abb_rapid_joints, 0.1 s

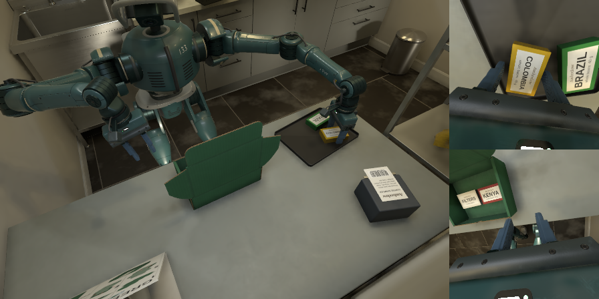R joints 121 53 -100 105 -70 86 54, 454 -206 982, 17 17 -97, -2 -98 -18, 41. L joints 96 47 -101 49 -82 87 -108, 575 458 825, 1 0 -100, -95 32 -1, 70. Torso joints 247. Base. Camera 999 -190 1542, -59 26 -76, 46 89 -5
T_ROB_R: MoveAbsJ [121.3,52.8,-99.7,105.2,-69.8,86.0,54.5], vmax, fine, tool0;
T_ROB_R: g_MoveTo 41.3;
T_ROB_L: MoveAbsJ [96.1,47.3,-101.2,48.7,-82.4,87.3,-108.0], vmax, fine, tool0;
T_ROB_L: g_MoveTo 69.9;
Set_torso [246.8];
Set_base [0.0,0.0,0.0];

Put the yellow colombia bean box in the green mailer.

T_ROB_L: MoveAbsJ [96.2,47.4,-101.2,48.9,-82.4,87.3,-107.9], vmax, fine, tool0;
T_ROB_L: g_MoveTo 66.9;
